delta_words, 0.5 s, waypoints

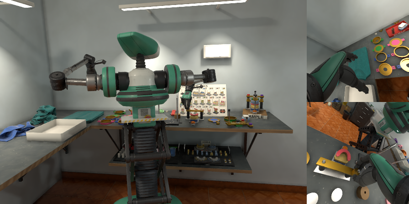R 275 417 1885, 0 100 0, -46 0 -89, 17, tips 15 31 124, 23 64 125, 6 64 124, -10 40 61, -21 40 56. L -464 188 1810, -1 100 -1, 16 -1 -99, 96, tips 15 12 123, 21 -106 124, 4 -106 125, -13 -107 122, -28 -104 102. Base. Camera 523, -1 19 98, 100 3 0

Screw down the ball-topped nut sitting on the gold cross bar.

R right 2 near 1 tipaway 1 cw 61 close 15t502518494i498489497m500491497r500501496l500501497 L right 0 cw 1 tipright 1 B500501500
